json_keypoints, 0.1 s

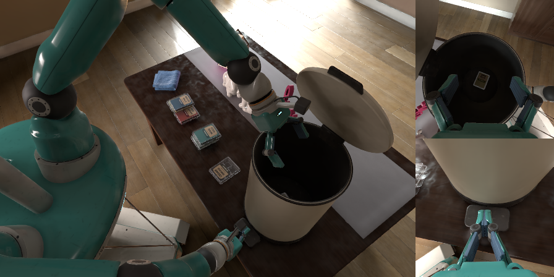R 548 128 33, 42 65 -64, 84 -55 0, 0. L 627 233 385, 60 -33 -73, -49 -87 -1, 96. Camera 532 -143 932, -17 56 -81, 97 22 -5
{"right": {"points": [498.1, 50.7, 110.0, 540.0, 133.6, 33.4, 556.7, 122.7, 33.3]}, "left": {"points": [555.6, 273.0, 472.9, 598.7, 182.7, 384.8, 655.9, 283.6, 385.8]}}

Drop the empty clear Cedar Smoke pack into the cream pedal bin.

{"right": {"points": [499.2, 52.0, 104.8, 540.8, 134.4, 27.4, 557.6, 123.4, 27.4]}, "left": {"points": [519.3, 264.5, 487.6, 571.8, 184.1, 395.3, 614.5, 291.9, 398.4]}}
